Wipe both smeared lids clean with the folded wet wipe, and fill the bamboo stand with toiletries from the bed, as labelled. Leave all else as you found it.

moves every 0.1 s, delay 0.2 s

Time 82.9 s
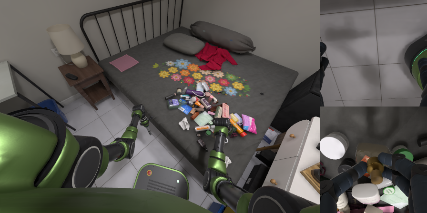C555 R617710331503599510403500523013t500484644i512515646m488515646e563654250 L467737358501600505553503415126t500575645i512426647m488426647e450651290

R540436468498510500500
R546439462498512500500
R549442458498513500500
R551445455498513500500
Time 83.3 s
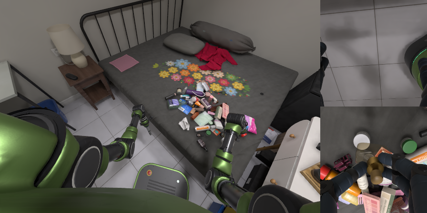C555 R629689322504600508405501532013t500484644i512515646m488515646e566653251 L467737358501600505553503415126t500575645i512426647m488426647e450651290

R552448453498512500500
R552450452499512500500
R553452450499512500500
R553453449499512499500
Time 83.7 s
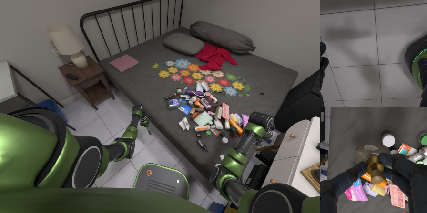C555 R645673307504600506411501545013t500484644i512515646m488515646e574651253 L467737358501600505553503415126t500575645i512426647m488426647e450651290

R553454448499511499500
R553455448499511499500
R554457447499510500500
R554458446499510500500
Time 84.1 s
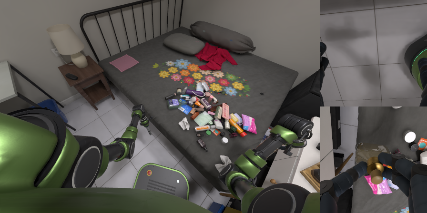C555 R663658291505600505417502556013t500484644i512515646m488515646e586648254 L467737358501600505553503415126t500575645i512426647m488426647e450651290

R555461445499510500500t500516494i500486494
R555462444499510500500
R556465443499510500500
R557467443500509500500
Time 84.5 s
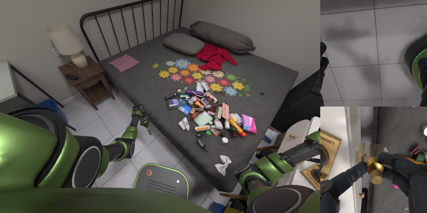C555 R680646274505600504424501565013t500484644i512515646m488515646e601641253 L467737358501600505553503415126t500575645i512426647m488426647e450651290

R558471442500509500500
R559474442500509500500
R559478441500509500500
R560481442500509499500
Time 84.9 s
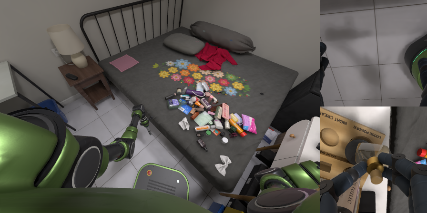C555 R699636255504600503431501573013t500484644i512515646m488515646e617630248 L467737358501600505553503415126t500575645i512426647m488426647e450651290

R562487443501509498500
R564492444501509498500
R562502447502509497500
R556515453503509496500
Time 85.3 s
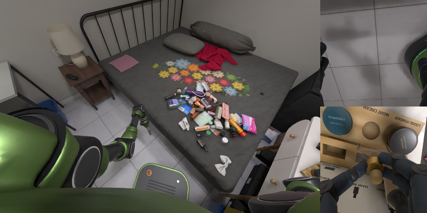C555 R719632237505600503439500579013t500484644i512515646m488515646e630617240 L466737358501600505553503415126t500575645i512426647m488426647e450651290

R543526464502507496500
R526533478
R512530490
R503520498
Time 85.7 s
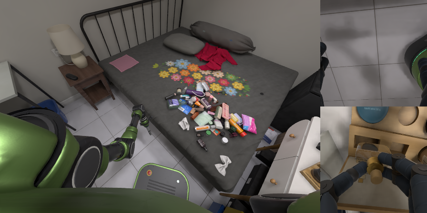C555 R735639224507600505446500584013t500484644i512515646m488515646e638605234 L466737359501600505553503415126t500575645i512426647m488426647e450651290

hold
R499502500501500499500
hold
hold
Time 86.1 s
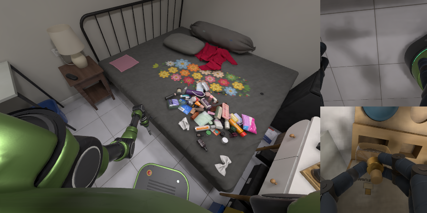C555 R736644223509600505446500584013t500484644i512515646m488515646e637606233 L466737359501600505553503415126t500575645i512426647m488426647e450651290

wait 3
R498498500
R497497500
hold
hold
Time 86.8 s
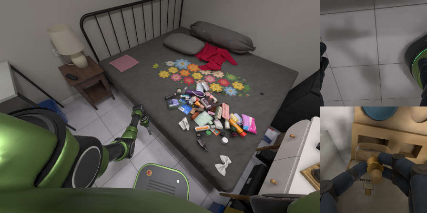C555 R736644223509599506446500584013t500484644i512515646m488515646e637606233 L466737359501600505553503415126t500575645i512426647m488426647e450651290

hold
hold
R499504497502501501500
R500509496504502502500t500515494i500485493m500484493
R500513495504502503500
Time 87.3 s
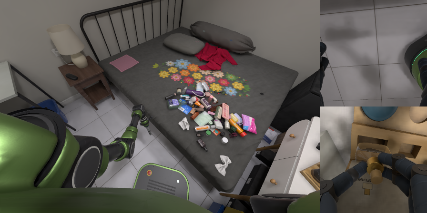C555 R736644223509599506446500584013t500484644i512515646m488515646e637606233 L466737359501600505553503415126t500575645i512426647m488426647e450651290

R500515496503501502500
R499516497
R499518498
R498520499501500500500
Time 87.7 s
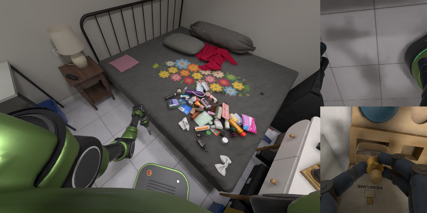C555 R736649222506599509447495585013t500484644i512514646m488515646e638605232 L466737359501600505553503415126t500575645i512426647m488426647e450651290

R499520499
R499514499
R499507499
hold
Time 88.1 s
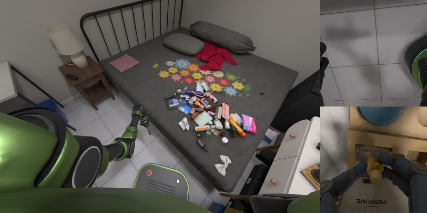C555 R736655222506599510447494585013t500484644i512514646m488515646e637606231 L466737359501600505553503415126t500575645i512426647m488426647e450651290

hold
hold
Rt500508497i500493497m500492497
R499497500t500501500i500499500m500499500
R499496500t500498500i500501500m500502500
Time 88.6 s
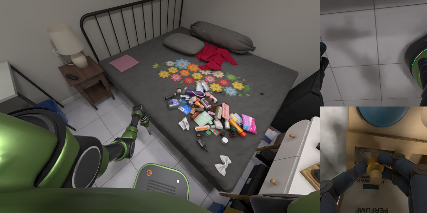C555 R736657222506599510447494585014t500484644i512514646m488515646e637606231 L466737359501600505553503415126t500575645i512426647m488426647e450651290

R499493500t500497500i500502500m500503500
R498479498t500497500i500503500m500504500
R495464499t500492500i500509500m500509500
R486455505497497501500t500484501i500520500m500517500
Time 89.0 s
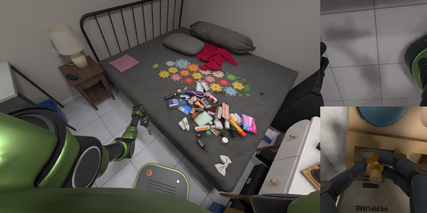C555 R736655222506599510447494585020t500480645i512517646m488518647e637606231 L466737359501600505553503415126t500575645i512426647m488426647e450651290

R473456514494494503500i500518500m500516500
R457470527492490504500t500489500i500512500
R444486536490487505500t500495500
R435501542490485504500
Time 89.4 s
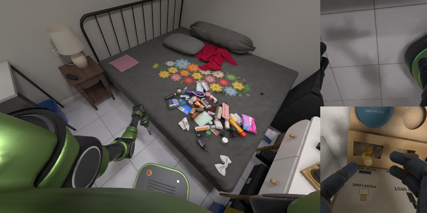C555 R730641226504600506443498582051t500466646i512535647m488534647e635610234 L466737359501600505553503415126t500575645i512426647m488426647e450651290

R431511544490484504500
R429517544491484503500
R429522544491484503500
R430525543492484502500
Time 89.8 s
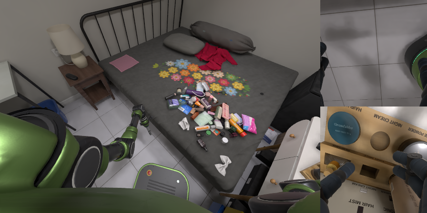C555 R709643239500600495430504571054t500464645i512535647m488535647e621627242 L466737358501600505553503415126t500575645i512426647m488426647e450651290

R430527543493484502500
R432529542494484502500
R432531542494483502500
R433533541495483502500
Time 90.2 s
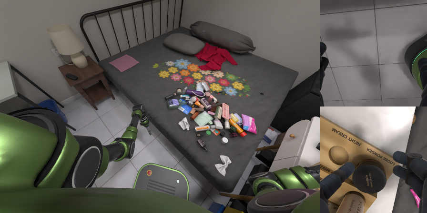C555 R687652253501599486418508557054t500464645i512535647m488536647e602641247 L467737358501600505553503415126t500575645i512426647m488426647e450651290

R434534541495483502500
R435534541496482503500
R435535540496482503500
R435536539497481503500
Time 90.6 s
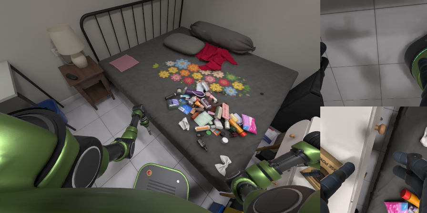C555 R667663267502598481409510540054t500464645i512535647m488536647e583650247 L467737358501600505553503415126t500575645i512426647m488426647e450651290

R435537539497481503500
R436537539498481503500
R436537538498481504500
R435538537499480504500
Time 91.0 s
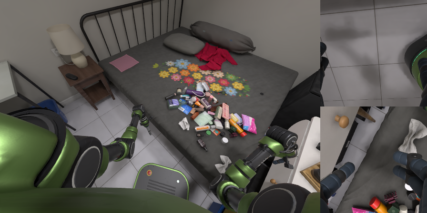C555 R646675280504597477402508519054t500464645i512535647m488536647e567654243 L467737358501600505553503415126t500575645i512426647m488426647e450651290

R435538537499479504500
R435539536500479503500
R435539536500478503500
R435539535500478503500
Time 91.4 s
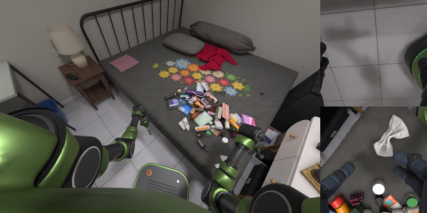C555 R626687293506597476400505496054t500464645i512535647m488536647e558656236 L467737358501600505553503415126t500575645i512426647m488426647e450651290

R435539535501477504500
R435538534501477504500
R437537532502477503500
R445532527502479503500
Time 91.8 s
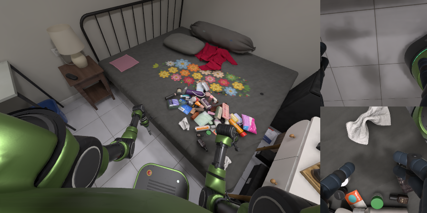C555 R605700304509597478404502471054t500464645i512535647m488536647e555656231 L467737358501600505553503415126t500575645i512426647m488426647e450651290

R456525522502483502500
R472516514502489502500
R485508507
hold
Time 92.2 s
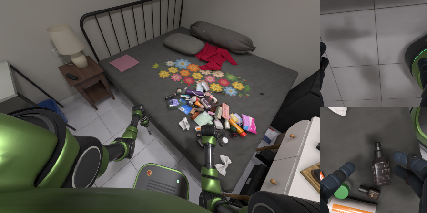C555 R590709312511597481412501453054t500464645i512535647m488536647e554656229 L467737358501600505553503415126t500575645i512426647m488426647e450651290

hold
hold
hold
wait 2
R502500500
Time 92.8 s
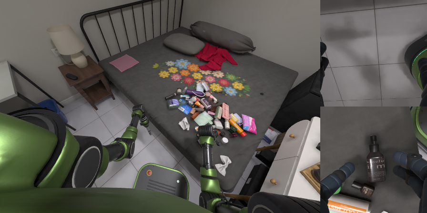C555 R588709313511598482413500451054t500464645i512535647m488536647e554656229 L467737358501600505553503415126t500575645i512426647m488426647e450651290

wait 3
R500500499
hold
hold
R500505498507499505500
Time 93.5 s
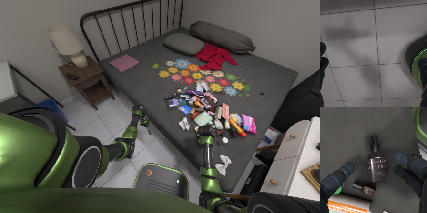C555 R589710313510598482413500451054t500464645i512535647m488536647e554656229 L467737358501600505553503415126t500575645i512426647m488426647e450651290

R500509498516499509500
R500514496523500513500
R500515496527500516500
R500516496529500517500
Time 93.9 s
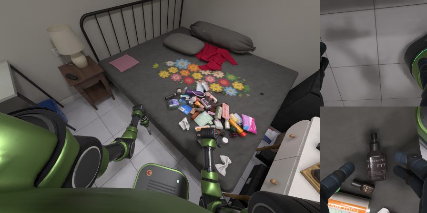C555 R589712313503600494413500450054t500464645i512535647m488536647e553655223 L467737358501600505553503415126t500575645i512426647m488426647e450651290

R500517497530500517500
R499517497529500516500
R499518498527501515500
R499521500522501512500
